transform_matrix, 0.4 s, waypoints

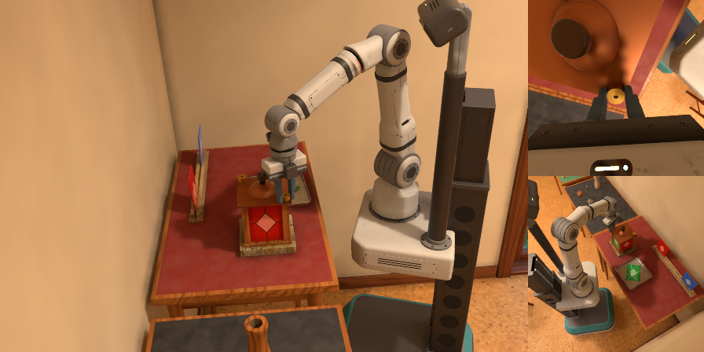R 327 326 184, 1 0 -100, -73 -69 -1, 26. Base. Camera -48 1533 997, 29 -81 -51, -95 -30 -6
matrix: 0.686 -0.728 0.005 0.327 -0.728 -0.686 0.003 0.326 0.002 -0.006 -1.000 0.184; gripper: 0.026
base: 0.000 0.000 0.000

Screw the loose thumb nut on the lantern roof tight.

matrix: -0.176 -0.984 0.008 0.326 -0.984 0.176 0.002 0.325 -0.004 -0.007 -1.000 0.184; gripper: 0.016
